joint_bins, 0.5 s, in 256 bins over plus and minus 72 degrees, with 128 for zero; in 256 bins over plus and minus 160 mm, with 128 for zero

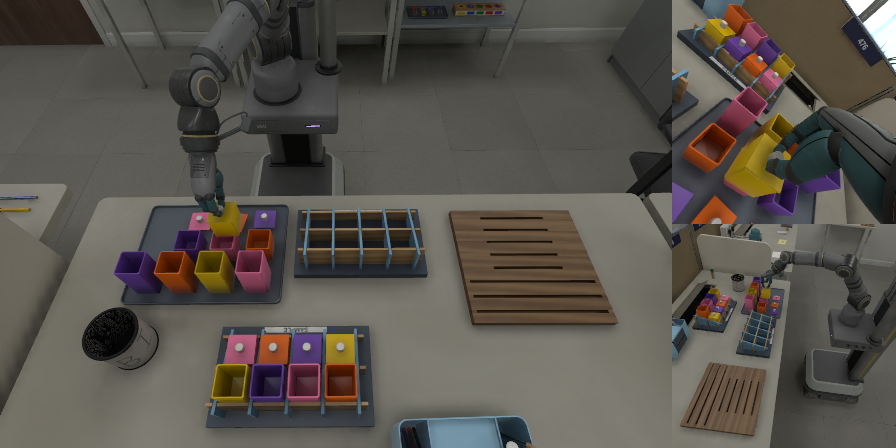R joints -32 34 -54 84 46 42 -28, 609 -42 148, 1 2 -100, 100 -9 1, 2, tips 13 29 104, 14 50 105, 5 38 53. Torso joints 401. Base. Camera 1009 188 694, -55 -1 -83, 0 100 -1

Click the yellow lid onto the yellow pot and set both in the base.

95 131 117 130 118 127 158 0 128 128 128 128 128 128 128 128 128 128 128 128 128
